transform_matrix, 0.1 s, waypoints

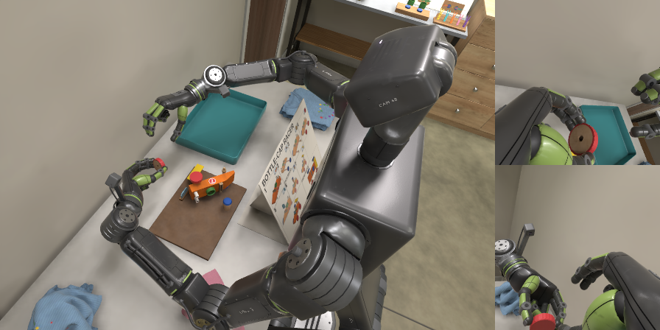R 527 -29 316, 0 70 -71, 58 58 57, 56, tips 15 12 124, 24 82 126, 6 82 125, -10 41 66, -21 40 59. L 517 29 241, -27 -95 -18, -93 20 31, 35, tips 15 -21 124, 24 -71 125, 6 -71 125, -10 -42 56, -22 -42 51. Base. Camera 132 454 963, 17 -60 -78, -91 -40 11
right matrix: -0.817 0.576 -0.002 0.527 0.408 0.581 0.704 -0.029 0.407 0.574 -0.710 0.316; gripper: 0.056; thumb: 0.015 0.012 0.124; index: 0.024 0.082 0.126; middle: 0.006 0.082 0.125; ring: -0.010 0.041 0.066; little: -0.021 0.040 0.059
left matrix: 0.258 -0.929 -0.266 0.517 -0.246 0.203 -0.948 0.029 0.934 0.310 -0.176 0.241; gripper: 0.035; thumb: 0.015 -0.021 0.124; index: 0.024 -0.071 0.125; middle: 0.006 -0.071 0.125; ring: -0.010 -0.042 0.056; little: -0.022 -0.042 0.051
base: 0.000 0.000 0.000

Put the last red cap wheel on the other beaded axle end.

right matrix: -0.819 0.574 -0.001 0.526 0.410 0.586 0.699 -0.029 0.402 0.572 -0.715 0.316; thumb: 0.015 0.012 0.125; middle: 0.006 0.083 0.125; ring: -0.010 0.041 0.065; little: -0.022 0.040 0.059
left matrix: 0.385 -0.898 -0.214 0.521 0.038 0.247 -0.968 0.020 0.922 0.364 0.129 0.258; gripper: 0.020; thumb: 0.016 -0.036 0.121; index: 0.023 -0.062 0.123; middle: 0.006 -0.063 0.122; ring: -0.010 -0.043 0.056; little: -0.021 -0.041 0.052
